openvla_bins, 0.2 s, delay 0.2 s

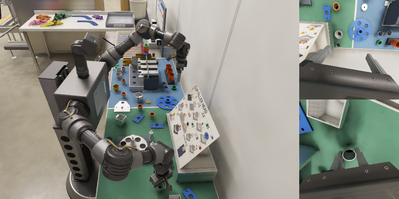R 55 459 1066, -3 77 64, -83 34 -45, 38. L 197 -166 1380, -3 77 64, 11 -63 77, 110. Base. Camera 1869, 3 -77 -64

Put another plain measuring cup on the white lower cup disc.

128 120 121 128 128 128 63 128 128 128 128 128 128 255 128 128 128
